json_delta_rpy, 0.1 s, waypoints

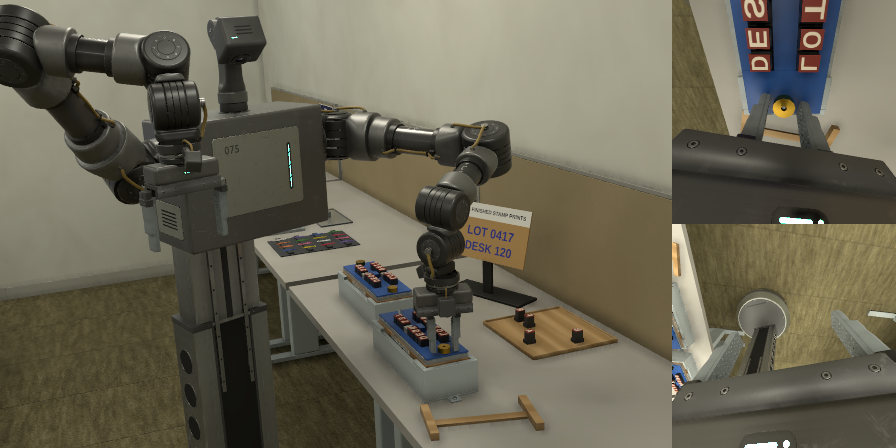R 421 -319 429, 0 0 -100, 0 -100 0, 110. L 495 172 103, 0 0 -100, 54 84 0, 34. Base. Camera 1523 -853 750, -77 58 -26, 61 79 -6

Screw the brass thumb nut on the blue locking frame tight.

{"right": {"position": {"x": 0.0, "y": -0.5, "z": 1.0}}, "left": {"position": {"x": 0.2, "y": 0.1, "z": -0.2}, "rotation": {"roll": 0.0, "pitch": 0.0, "yaw": -0.2}, "grip": 0.15}, "base": {"forward": 0.1, "left": 0.0, "turn_left": 0.0}}
